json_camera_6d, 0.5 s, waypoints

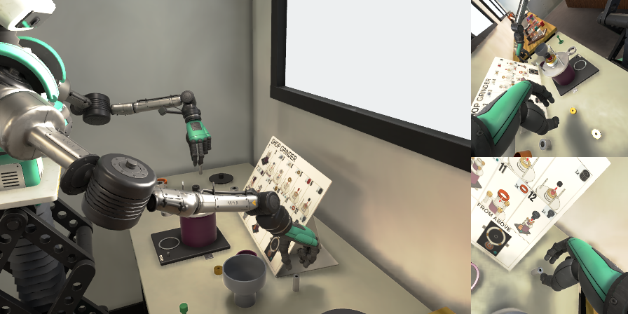R 153 264 910, 3 94 34, 93 -15 34, 28, tips 15 26 125, 23 69 126, 6 69 126, -10 40 66, -21 39 60. L -142 11 1297, 2 94 35, -37 -31 87, 30, tips 16 -24 124, 24 -69 125, 6 -69 125, -10 -40 66, -21 -39 60. Base. Camera 651, -2 -94 -35
{"right": {"position": [0.153, 0.264, 0.910], "rotation": [-0.371, -0.311, 0.875, 0.928, -0.150, 0.340], "gripper": 0.028, "thumb": [0.015, 0.026, 0.125], "index": [0.023, 0.069, 0.126], "middle": [0.006, 0.069, 0.126], "ring": [-0.010, 0.040, 0.066], "little": [-0.021, 0.039, 0.060]}, "left": {"position": [-0.142, 0.011, 1.297], "rotation": [-0.929, 0.144, -0.340, -0.369, -0.314, 0.875], "gripper": 0.030, "thumb": [0.016, -0.024, 0.124], "index": [0.024, -0.069, 0.125], "middle": [0.006, -0.069, 0.125], "ring": [-0.010, -0.040, 0.066], "little": [-0.021, -0.039, 0.060]}, "base": [0.000, 0.000, 0.000]}

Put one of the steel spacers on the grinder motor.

{"right": {"position": [0.154, 0.303, 0.923], "rotation": [-0.371, -0.314, 0.874, 0.928, -0.157, 0.338], "gripper": 0.028, "thumb": [0.015, 0.026, 0.125], "index": [0.023, 0.068, 0.126], "middle": [0.006, 0.069, 0.126], "ring": [-0.010, 0.040, 0.065], "little": [-0.021, 0.039, 0.060]}, "left": {"position": [-0.142, 0.011, 1.297], "rotation": [-0.929, 0.144, -0.341, -0.370, -0.317, 0.873], "gripper": 0.030, "thumb": [0.015, -0.024, 0.124], "index": [0.023, -0.069, 0.125], "middle": [0.006, -0.069, 0.125], "ring": [-0.010, -0.040, 0.066], "little": [-0.021, -0.040, 0.059]}, "base": [0.000, 0.000, 0.000]}
